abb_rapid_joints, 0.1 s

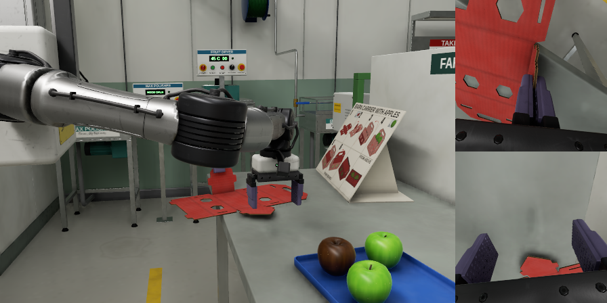R joints 78 37 -88 95 81 -86 -32, 547 -178 938, -1 0 -100, -100 0 1, 94. L joints 55 46 -60 109 73 -89 68, 496 204 930, 4 -21 -98, -22 95 -21, 2. Torso joints 343. Base. Camera 247 -994 1209, 22 96 -18, 97 -23 -2
T_ROB_R: MoveAbsJ [78.5,37.3,-87.9,95.2,80.9,-86.4,-31.7], vmax, fine, tool0;
T_ROB_R: g_MoveTo 93.7;
T_ROB_L: MoveAbsJ [55.0,46.1,-60.3,108.7,73.5,-88.6,68.1], vmax, fine, tool0;
T_ROB_L: g_MoveTo 2.3;
Set_torso [343.0];
Set_base [0.0,0.0,0.0];

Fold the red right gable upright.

T_ROB_R: MoveAbsJ [78.5,37.3,-87.9,95.1,80.9,-86.3,-31.7], vmax, fine, tool0;
T_ROB_L: MoveAbsJ [57.1,42.2,-61.9,106.6,72.1,-91.1,67.7], vmax, fine, tool0;
T_ROB_L: g_MoveTo 0.0;
